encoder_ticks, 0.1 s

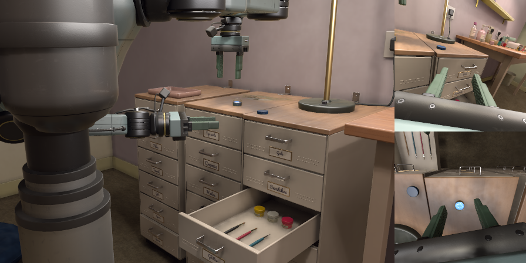R joints 91 33 -89 54 91 -91 -129, 595 -305 419, 0 2 -100, 50 87 1, 55. L joints 35 -2 -70 70 -43 17 75, 396 -259 305, 17 -98 0, -98 -17 1, 49. Torso joints 95. Camera -591 -284 530, 97 7 -25, 7 -100 -1
3084,2419,1032,2659,3082,1007,582,55,2447,2030,1250,2839,1562,2244,2900,49,95

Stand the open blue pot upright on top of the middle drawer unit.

done
